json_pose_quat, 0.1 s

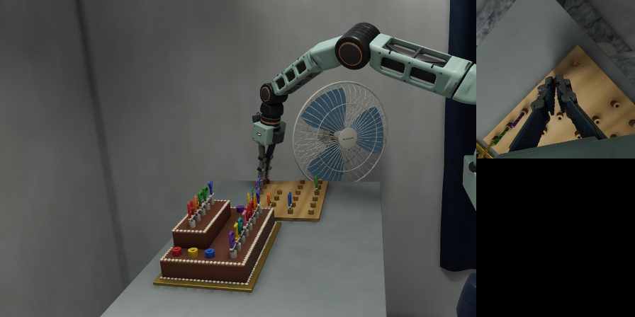R 671 -327 67, 21 -12 -97, -49 -87 0, 5. Base. Camera 302 1108 539, 29 -92 -27, -96 -28 -8
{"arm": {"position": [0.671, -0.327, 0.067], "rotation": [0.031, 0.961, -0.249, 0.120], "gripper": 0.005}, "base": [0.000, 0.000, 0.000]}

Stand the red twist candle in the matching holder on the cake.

{"arm": {"position": [0.671, -0.326, 0.086], "gripper": 0.000}}
